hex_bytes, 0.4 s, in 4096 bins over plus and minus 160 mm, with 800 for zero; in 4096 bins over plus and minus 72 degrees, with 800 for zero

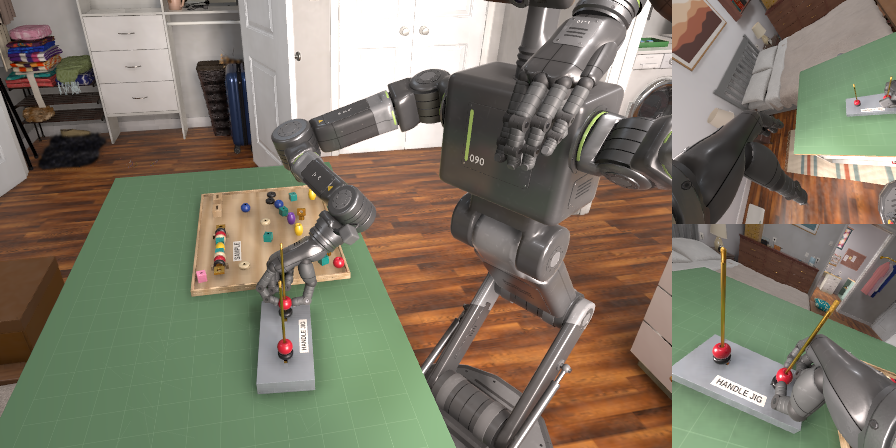R -99 590 700, -14 94 -32, -98 -18 -9, 11, tips 18 28 107, 18 64 108, 7 45 64, -10 42 57, -22 41 52. L 233 205 539, 0 100 0, 77 0 64, 96, tips 15 12 123, 21 -106 124, 4 -106 125, -13 -107 122, -28 -104 102. Base. Camera 643, 0 51 86, 100 0 0

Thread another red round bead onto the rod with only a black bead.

7E77F8821800800800D3E8087C78057FD84E80B800800800800800800800800800800800800800800800000800800800800800800800800800800800800800800800800800800
